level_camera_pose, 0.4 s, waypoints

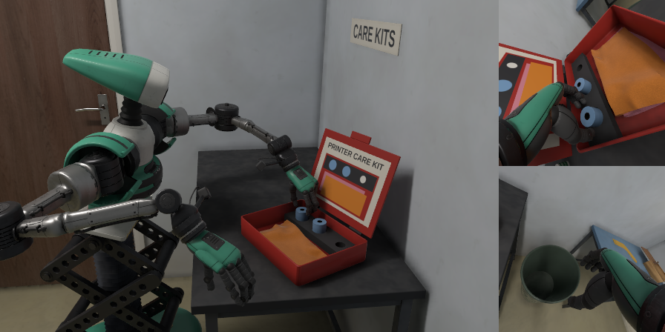R -45 556 708, 8 100 -3, 90 -9 -42, 70, tips 15 4 125, 21 89 125, 4 90 126, -12 90 122, -28 92 108. L 177 641 1233, 15 98 11, -60 0 80, 51, tips 15 -8 124, 24 -75 125, 6 -74 125, -10 -42 58, -22 -41 52. Base. Camera 716, 0 37 93, 100 0 0
R489639427508600497590491458070t500500500i500500500m500500500r500500500l500500500 L544660558515598511440500580051t500500500i500500500m500500500r500500500l500500500 B500500500

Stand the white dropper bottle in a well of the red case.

Ri500500501 L537648571515598512440499580049t500494500i500497500m500495501r500502508l500501506
